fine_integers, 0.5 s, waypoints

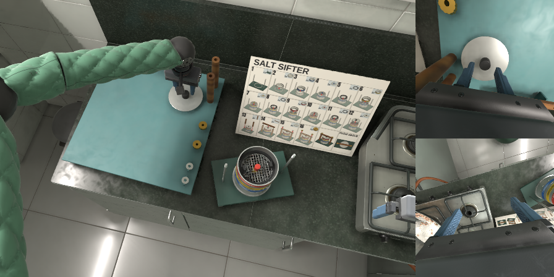R 548 -424 304, 0 0 -100, 0 100 0, 110. L 884 218 104, 0 0 -100, 3 100 0, 46. Camera 333 3 1088, 37 9 -93, 24 -97 0
54789,-42390,30400,-9,-31393,2,11000,88371,21815,10361,-485,-31375,25,4560

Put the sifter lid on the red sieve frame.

54785,-42409,30400,-10,-31389,37,11000,88499,21794,7230,-452,-31372,5,4560
